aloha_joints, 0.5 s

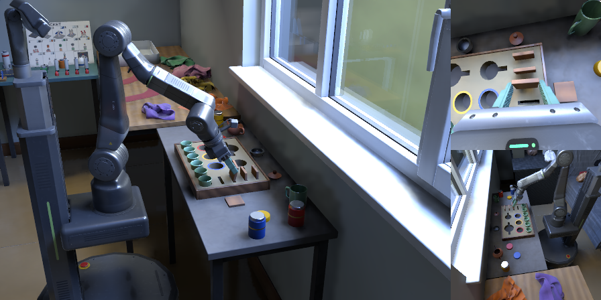R joints 21 14 105 25 36 -35, 465 -159 829, 51 7 -86, -3 -100 -9, 55. Torso joints 253. Base. Camera 4 -1598 1584, 26 87 -42, 96 -29 0
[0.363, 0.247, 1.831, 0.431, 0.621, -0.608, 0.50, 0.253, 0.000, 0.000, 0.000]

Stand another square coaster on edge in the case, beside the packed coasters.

[0.377, 0.239, 1.920, 0.615, 0.428, -0.841, 0.41, 0.253, 0.000, 0.000, 0.000]
